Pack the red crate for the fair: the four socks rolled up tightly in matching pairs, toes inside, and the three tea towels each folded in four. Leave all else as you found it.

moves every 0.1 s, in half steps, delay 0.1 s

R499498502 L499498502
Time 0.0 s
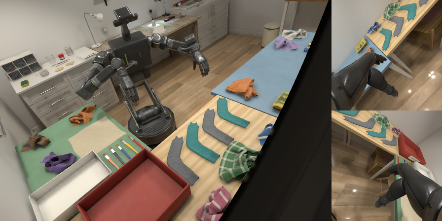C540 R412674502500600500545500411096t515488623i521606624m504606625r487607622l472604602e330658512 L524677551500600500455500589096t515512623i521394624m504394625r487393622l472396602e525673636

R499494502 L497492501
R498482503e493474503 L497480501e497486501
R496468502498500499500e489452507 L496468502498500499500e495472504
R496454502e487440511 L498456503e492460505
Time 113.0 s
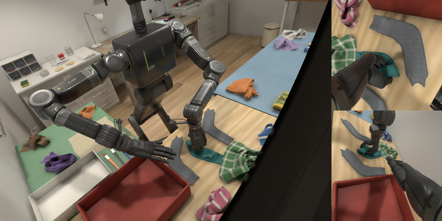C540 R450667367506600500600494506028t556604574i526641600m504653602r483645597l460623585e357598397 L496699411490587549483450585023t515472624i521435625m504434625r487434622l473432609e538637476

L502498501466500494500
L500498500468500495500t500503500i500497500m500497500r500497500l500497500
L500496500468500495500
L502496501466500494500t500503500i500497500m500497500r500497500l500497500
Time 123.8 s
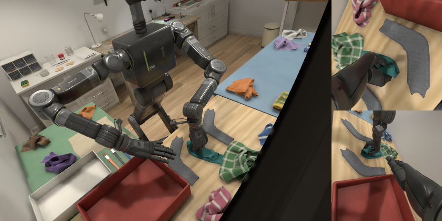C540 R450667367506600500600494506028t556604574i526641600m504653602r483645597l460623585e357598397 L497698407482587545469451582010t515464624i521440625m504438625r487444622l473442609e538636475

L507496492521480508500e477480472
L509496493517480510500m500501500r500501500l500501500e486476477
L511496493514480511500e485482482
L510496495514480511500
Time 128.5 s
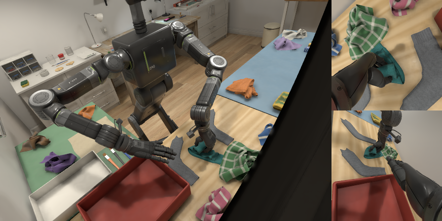C540 R450667367506600500600494506028t556604574i526641600m504653602r483645597l460623585e357598397 L504697400460588526427452549019t515470625i521436626m504436626r487436622l473433609e539628471

L497500505481500470500e492518505
L494502506482500473500t500501500r500499500l500499500e487526506
L494502506482500473500e484530507
L495502504480500472500t500502500i500499500m500499500r500498500l500498500e481532505
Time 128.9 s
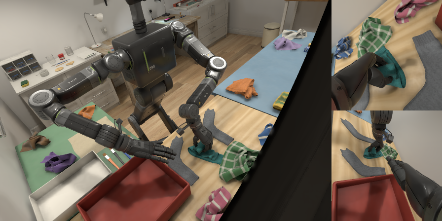C540 R450667367506600500600494506028t556604574i526641600m504653602r483645597l460623585e357598397 L504698400480597513419476554021t515471625i521435626m504435626r487435622l473433609e538631472

L498502503482500475500t501503500i500497500m500497500r500497500l500497500e480532506
L501502503486500480500t501501500i500498500m500498500r500499500l500499500e481532508
L501502503488500481500t500504500i500495500m500495500r500496500l500496500e480532509
L502502501489500484500t500501500i500499500m500499500r500499500l500499500e481528508
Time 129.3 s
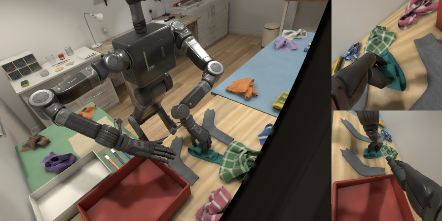C540 R450667367506600500600494506028t556604574i526641600m504653602r483645597l460623585e357598397 L504699400498600501417498556026t515474625i521433626m504433626r487432622l473430609e535638474

L503500499493500489500t500506500i500495500m500495500r500494500l500494500
L504500500t500501500i500499500m500499500r500499500l500499500
L507498500t500507500i500494500m500494500r500494500l500494500
L508498498t500501500i500499500m500499500r500499500l500499500
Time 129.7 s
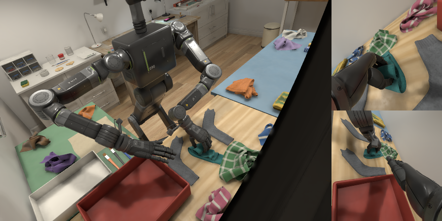C540 R450667367506600500600494506028t556604574i526641600m504653602r483645597l460623585e357598397 L505699400507600495417508556034t515477625i521429626m504429626r487428622l472426609e533641475

L507498497t500506500i500494500m500494500r500494500l500494500
L505498499t500501500i500499500m500499500r501499500l500499500
L505498499501500503500t500506500i500494500m500494500r501494500l500494500
L505498499t500506500i500495500m500495500r500495500l500495500
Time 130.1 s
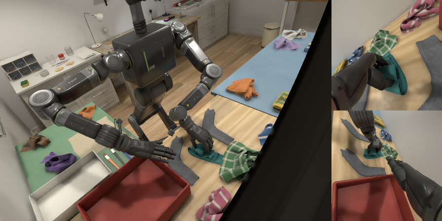C540 R450667367506600500600494506028t556604574i526641600m504653602r483645597l460623585e357598397 L506699399507600496417508556043t515482625i521424626m504424626r487424622l472422609e533641475

hold
hold
hold
hold
L502498501t501502500i500498500m500498500r500498500l500498500
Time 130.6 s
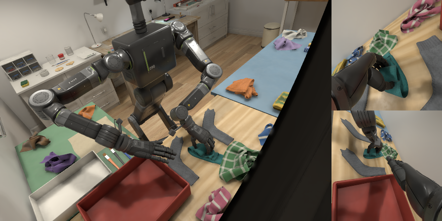C540 R450667367506600500600494506028t556604574i526641600m504653602r483645597l460623585e357598397 L506699398506600496417507556053t514487625i521419626m504419626r487419622l472417609e533641475

L503498499498500499500
L504496498t500504500i500496500m500496500r500496500l500496500
L502496497499500497500
L500494500495500492500e487512502
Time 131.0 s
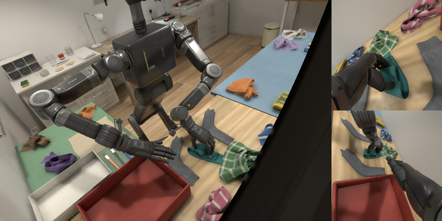C540 R450667367506600500600494506028t556604574i526641600m504653602r483645597l460623585e357598397 L507699398506600495417508556058t515490625i521417626m504416626r487416622l472413609e533641475

L496492502489500484500e481524508
L495492504486500480500e478528510
L495492504487500483500t500498500i500502500m500502500r500502500l500503500e479526508
L495496504491500488500t501497500i500501500m500501500r500506500l500506500e485518505
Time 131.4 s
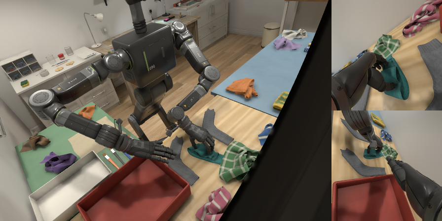C540 R450667367506600500600494506028t556604574i526641600m504653602r483645597l460623585e357598397 L507698397517598488419521555061t515491625i521415626m504415626r487415622l472412609e530645477

L495498504t501492499i500503499m500502499
Lt500497500i500503500m500504500r500502500l500502500
L498500503498500499500t500498500i500502500m500502500r500503500l500503500
L498500503t500494500i500505500m500504500r500504500l500504500
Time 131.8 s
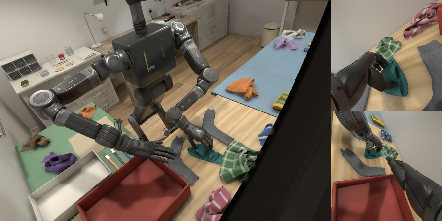C540 R450667367506600500600494506028t556604574i526641600m504653602r483645597l460623585e357599397 L506697398521597485420526554053t515486624i521419625m504418625r487420622l472418609e529647477

L497500505499500497500t500496500m500504500e488510504
L498500503498500496500t500496500i500505500m500505500
L497500505496500495500t500497500i500502500m500501500r500504500l500503500
L497500505495500492500t500491499i500504500m500502500r500504500l500504500
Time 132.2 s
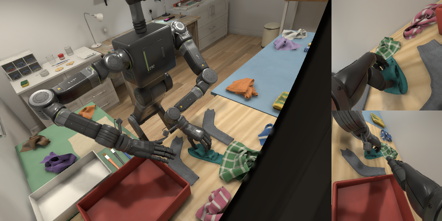C540 R450667367506600500600494506028t556604574i526641600m504653602r483645597l460623585e357598397 L505698398524596484421529554044t515482625i521424625m504423625r487424622l472422609e527648478

L495500504495500492500t501485497i500507499m500504499r500504500l500504500e486514503
L496498502495500492500t501486497i500508499m500505499r500503500l500503500
L498498503494500494500t501489498i500507499m500506499r500504500l500504500e486516508
L497498505494500494500t500494499i500506500m500505500r500505500l500505500e485516510
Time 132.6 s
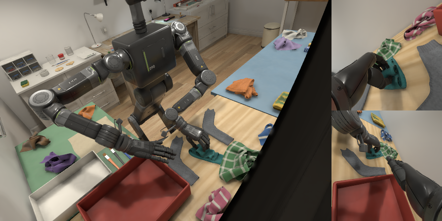C540 R450667367506600500600494506028t556604574i526641600m504653602r483645597l460623585e357599397 L504697399529594481422535553024t516468622i521431624m504427625r487429622l472427609e525651479

L497500505495500492500t500496500i500504500m500504500e483516509
L497500505495500492500t500496499i500504499m500504499r500504500l500504500
L498500503495500492500t500495499i500504499m500504499r500504500l500504500e485512505
Li500504499m500504500r500504500l500504500
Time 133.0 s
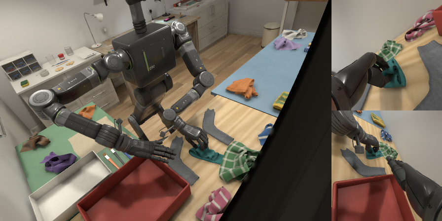C540 R450667367506600500600494506028t556604574i526641600m504653602r483645597l460623585e357598397 L504698399533592477424540551013t516463621i521436624m504432624r487434622l472432609e523654481

L499500502
Lt500497500i500503500m500502500r500502500l501502500
Li500503500m500502500r500502500l501502500
L502498501501500503500r500502500l500502500
L504496500507500511500t500499500m500502500r500503500l500503500
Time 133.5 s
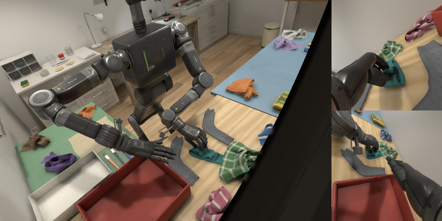C540 R450667367506600500600494506028t556604574i526641600m504653602r483645597l460623585e357598397 L503698399534591477425542551007t516460622i521439624m504436624r487438622l473436609e522655481

L508494498514500523500t499501500i500502500
L509494496520500528500t499503501i500501500r500501500l500501500
L509494496521500531500t499506502i500498501m500499501r500498500l500497500e517482491
L508494498521500531500t499508502i500497501r500496500l500495500e525472485
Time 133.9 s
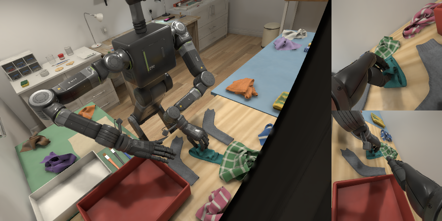C540 R450667368506600500600494506028t556604574i526641600m504653602r483645597l460623585e357598397 L504697399519597487419523555008t516462622i521440624m504438624r487440622l472438609e524654482

L508494498519500530500t499507502i500497501e526468483
L509496496519500530500e525468482
L509494496521500531500e522466483
L511496497522500530500e519466484
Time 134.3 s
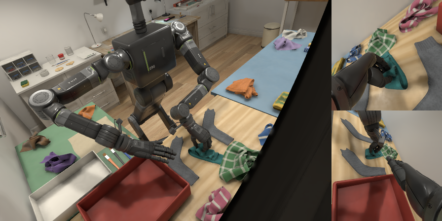C540 R450667367506600500600494506028t556604574i526641600m504653602r483645597l460623585e357598397 L505697398497600502417496556018t514470625i521437625m504437625r487436622l472434609e529648479

L509496496520500528500l500501500e518466483
L508496498519500530500e515468483
L507496500517500529500e512468484
L508496498517500526500e508468484
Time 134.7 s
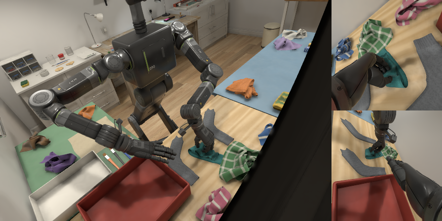C540 R450667367506600500600494506028t556604574i526641600m504653602r483645597l460623585e357599397 L506696398475595517421470553018t514470625i521437625m504437625r487436622l472434609e534641475

L508498498517500526500e504470481
L505498499517500526500e500472481
L505500499517500526500e495474481
L507500500520500526500e487474478
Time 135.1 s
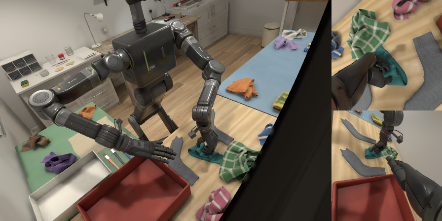C540 R450667367506600500600494506028t556604574i526641600m504653602r483645597l460623585e357598397 L506696398457586529429449548018t514470625i521437625m504437625r487436622l472435609e535634472

L508498498520500526500e479474473
L505498499517500526500e474474473
L505500499515500525500
L504500500510500515500
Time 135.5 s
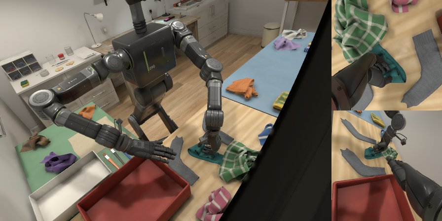C540 R450667367506600500600494506028t556604574i526641600m504653602r483645597l460623585e357598397 L507696397442571539441430540018t514470625i521437625m504437625r487436622l472435609e532629467

L501498503503500507500
L501496503
L501498503500500500500
L501498503
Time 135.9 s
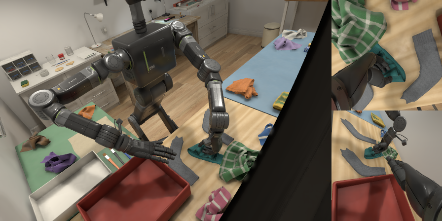C540 R450667367506600500600494506028t556604574i526641600m504653602r483645597l460623585e357598397 L507696397438567541445426538018t514470625i521437625m504437625r487436622l472435609e528628465

hold
hold
hold
L501492503495500492500t501501500i500499500m500499500r500499500l500498500
L498486503489500487500t501502500i500498500m500498500r500497500l500497500e532494512
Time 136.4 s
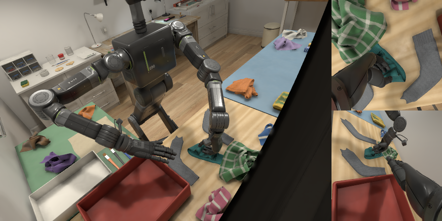C540 R450667367506600500600494506028t556604574i526641600m504653602r483645597l460623585e357598397 L507696397439567541444426538018t514470625i521437625m504437625r487436622l472434609e528628465

L500484504489500484500i500498500
L500486504489500484500i500498500m500498500
L498486503489500484500t500501500i500498500m500498500r500499500l500499500
L498486503489500484500t500502500i500498500m500498500r500499500l500498500
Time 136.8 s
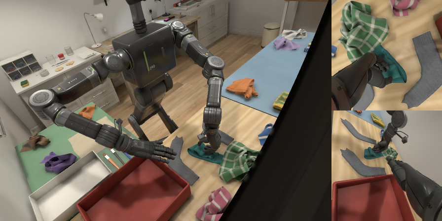C540 R450667367506600500600494506028t556604574i526641600m504653602r483645597l460623585e357598397 L507694397447577535436437544023t515472625i521435625m504434625r487433622l472432609e535627468

L498486503486500477500t500504500i500496500m500496500r500496500l500496500
L497490505482500473500t500502500i500498500m500498500r500498500l500498500
L493490508480500472500t500506500i500495500m500495500r500494500l500495500
L493490508480500472500t500502500i500498500m500499500r500498500l500498500
